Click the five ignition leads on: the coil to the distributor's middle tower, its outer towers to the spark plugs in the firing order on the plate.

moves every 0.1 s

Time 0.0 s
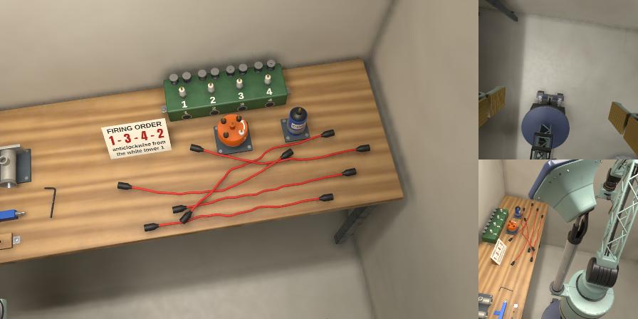C568 R541771241500600500516500401176e462599234

hold
B501500504
B504500515
B507500529
B510500543
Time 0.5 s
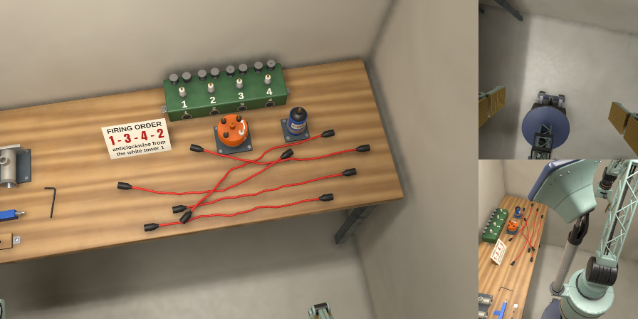C568 R541771252500600500522500402176e463599238

B513499555
B515498564
B517498569
B517498572
B516496572
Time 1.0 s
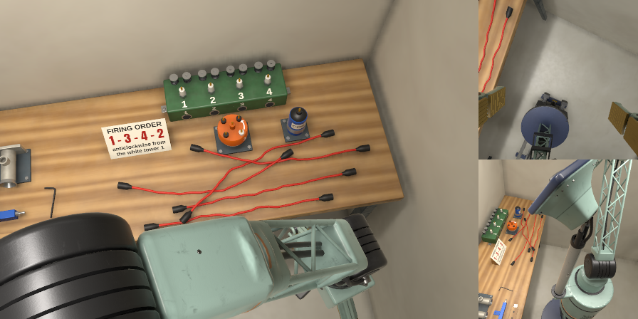C568 R538772295500600499546499411176e466599261

B514495569
B513496562
B511496552
B508496541
B505498527
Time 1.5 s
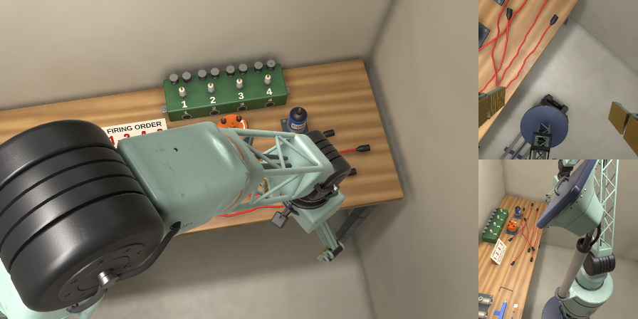C568 R527771326500600499563499422176e463599280

B502499512
hold
hold
hold
hold
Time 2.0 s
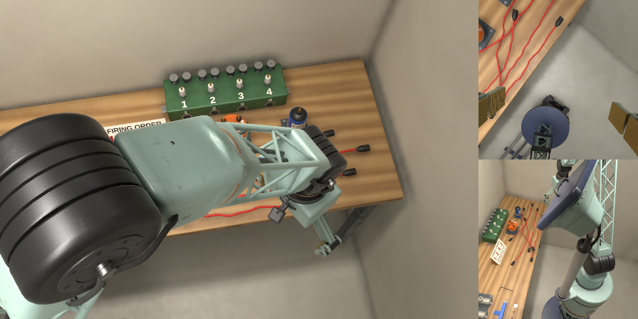C568 R527771327500600500564500423176e462599282

hold
hold
hold
R503502505499501498460
R507505511498501495460
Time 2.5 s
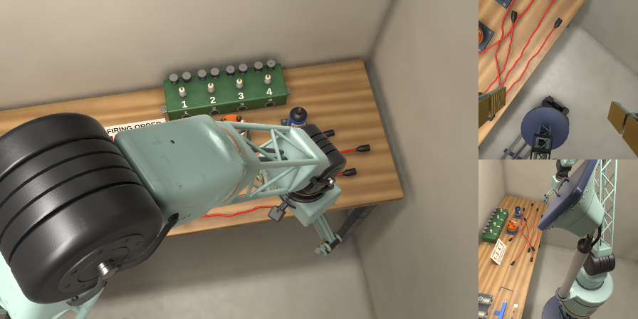C568 R528772329502600499563498422168e462599282

R511509517497501493460
R514512521497503491460
R518517527498504489460
R521520530499504487460
R523522532500504487460
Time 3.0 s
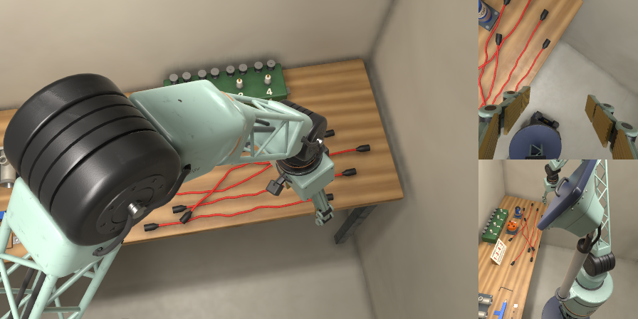C568 R537781342519598494556484419097e465606295

R522522533502505487460
R523523534503505488460
R523523534504505488463
R524524534505505489500
R524523533506505489500
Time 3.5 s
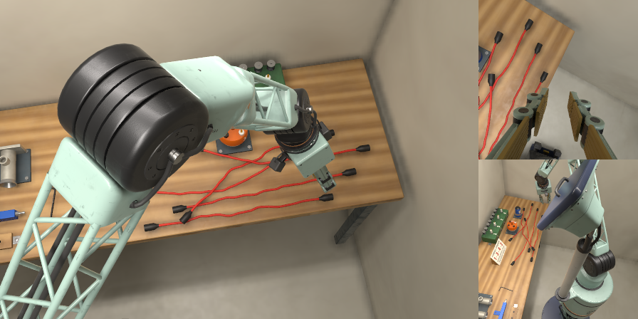C568 R550793360536593495544478413038e470618312

R524523532506505489500
R524523534506505489500
R524523534506506489500
R525523534506506489500
R525524534507505488500
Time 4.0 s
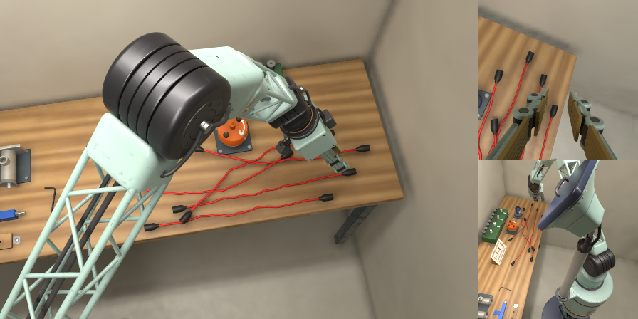C568 R563807378551586498529480407038e476635327

R525524533507504488500
R525525533508504488500
R525526534509504487500
R526528533511504487500
R526529532511503487500
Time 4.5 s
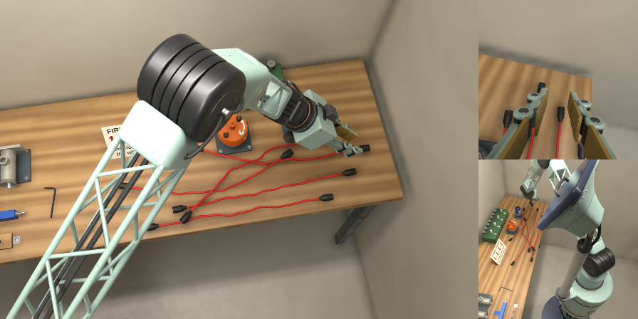C568 R576821395567574503517489402038e481656342

R524529528511502488500
R521529524510501490500
R517526516508500493500
R513522509505500495500
R507512504503499497500
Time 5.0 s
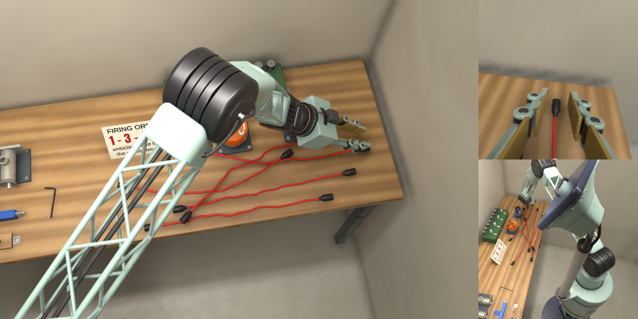C568 R586835405576565509513499401038e486677351

hold
hold
hold
R504510499
R506520499
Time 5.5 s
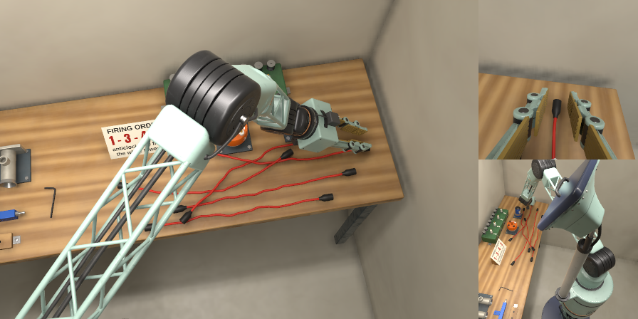C568 R587838404576564510514500401038e487679351

R507525500500501500500
R506523500
R506519500
R507518500
R506513501
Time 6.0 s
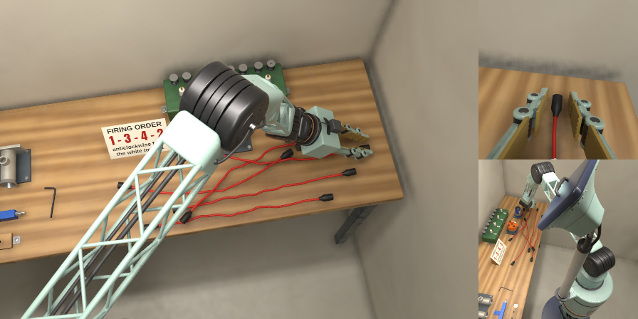C568 R590849405576564509513499401038e491690353

R504510500
R502507500
R501503500
hold
hold
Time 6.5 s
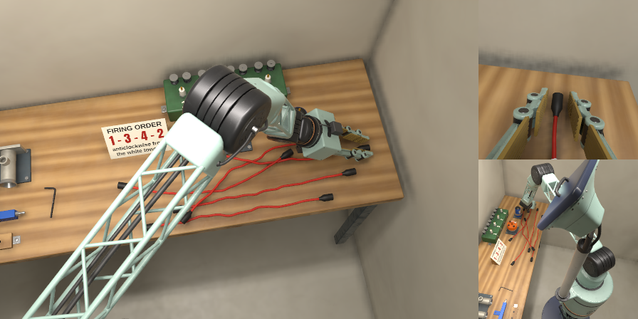C568 R591852405576564510513500401038e492693354

hold
R500500500500500501462
hold
R501500500
hold
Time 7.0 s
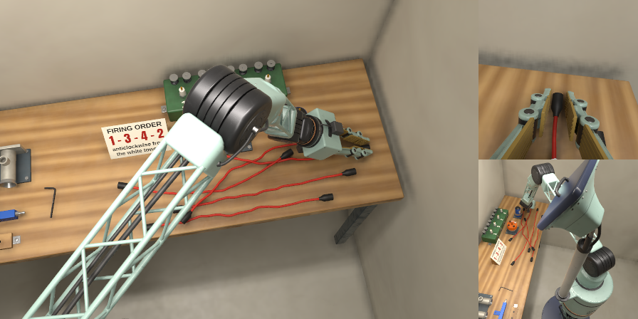C568 R591852405576565510513500401021e492693353

hold
hold
hold
hold
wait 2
R498486501501500500500
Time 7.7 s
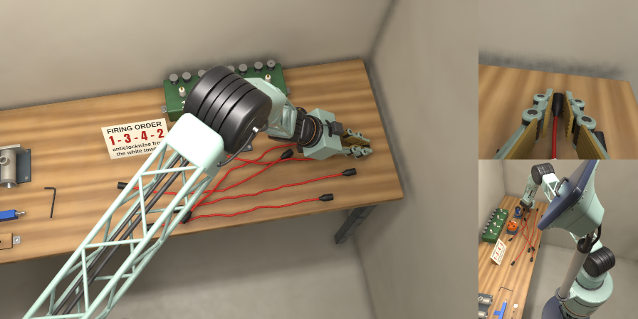C568 R591852405576565510513500401019e492693353

R496471501502502502500
R491460502503505507500
R487459504504507511500
R483463506505508514500
R480469506506509515500
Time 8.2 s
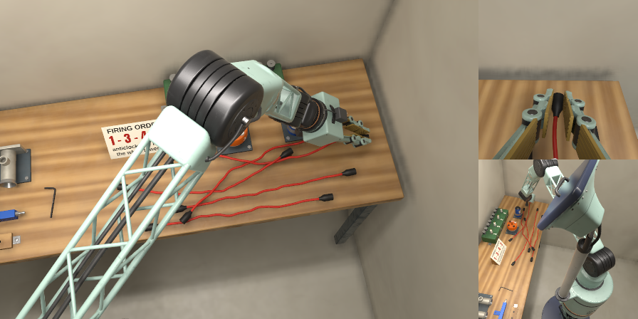C568 R586833406568572509504508400019e487673348

R480476507506509514500
R480480507506509513500
R479483507507509513500
R479484507507508512500
R480485507506508512500
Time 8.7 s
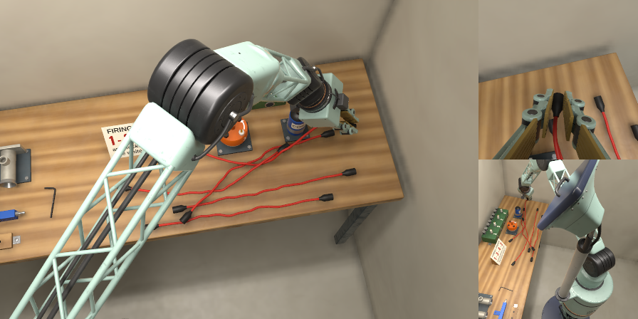C568 R575822410553585508484519403019e483660344

R480486507505509512500
R480486507504509513500
R480487507504510513500
R480487508504510515500
R480487508503509516500
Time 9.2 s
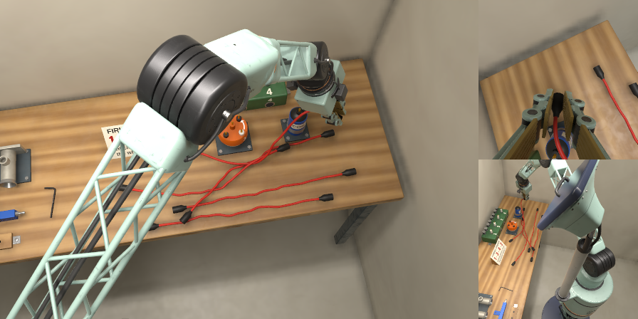C568 R565814413535593507463521410019e481654341

R481488507504508518500
R481489507505508520500
R482489506506507523500
R482489507508506525500
R484492506510505527500
